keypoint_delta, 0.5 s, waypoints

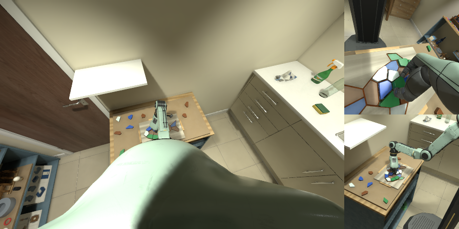R -110 925 430, 14 97 18, -59 22 -77, 24, tips 21 26 148, 20 85 150, 8 54 75, -13 52 67. Base. Camera 986, 0 85 53, 100 0 0

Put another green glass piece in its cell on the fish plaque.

R500502501498500496503498503t500500500i500500500m500500500r500500500 B500500500
